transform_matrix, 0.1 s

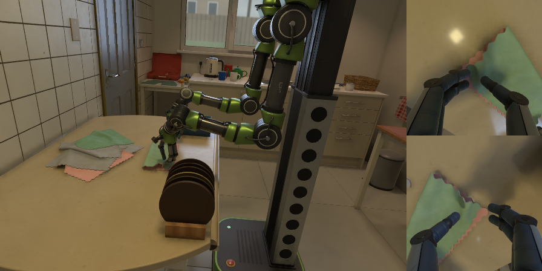R 518 -148 829, 4 5 -100, -68 -73 -7, 51, tips 0 -35 145, 12 33 147, -12 33 147. L 497 117 825, 4 -4 -100, 73 -68 5, 18, tips 0 20 145, 12 -15 146, -12 -16 146. Base. Camera 305 1119 1342, 3 -93 -36, -100 -6 6
right matrix: 0.731 -0.681 0.043 0.518 -0.682 -0.730 0.049 -0.148 -0.002 -0.066 -0.998 0.829; gripper: 0.051; thumb: 0.000 -0.035 0.145; index: 0.012 0.033 0.147; middle: -0.012 0.033 0.147
left matrix: 0.680 0.733 0.038 0.497 0.734 -0.679 -0.035 0.117 0.000 0.052 -0.999 0.825; gripper: 0.018; thumb: 0.000 0.020 0.145; index: 0.012 -0.015 0.146; middle: -0.012 -0.016 0.146
base: 0.000 0.000 0.000

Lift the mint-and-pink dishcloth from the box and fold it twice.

right matrix: 0.731 -0.677 0.080 0.504 -0.682 -0.727 0.083 -0.158 0.002 -0.116 -0.993 0.844; gripper: 0.050; thumb: 0.000 -0.034 0.145; middle: -0.012 0.034 0.147
left matrix: 0.680 0.729 0.082 0.484 0.733 -0.675 -0.080 0.128 -0.003 0.114 -0.993 0.843; gripper: 0.043; thumb: 0.000 0.034 0.145; index: 0.012 -0.032 0.146; middle: -0.012 -0.033 0.146
